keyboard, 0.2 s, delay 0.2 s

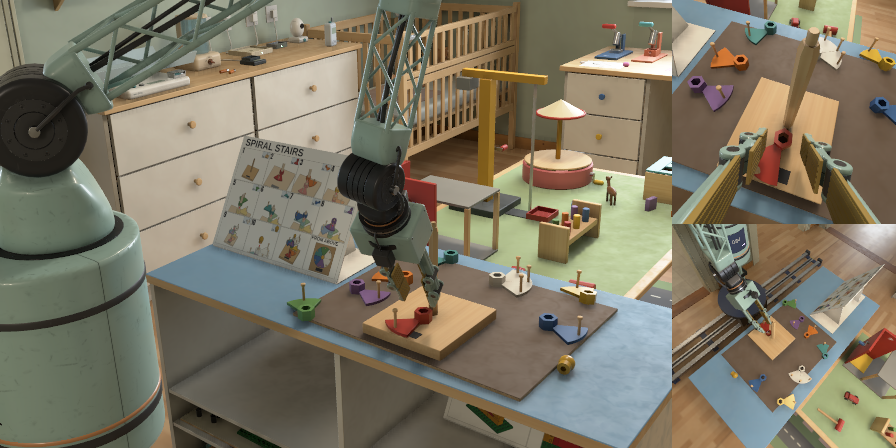R 129 725 1456, 26 84 47, 87 0 -49, 52. Camera 839, -2 37 93, 100 4 0

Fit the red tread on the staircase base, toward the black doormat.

> d6 f21 w10
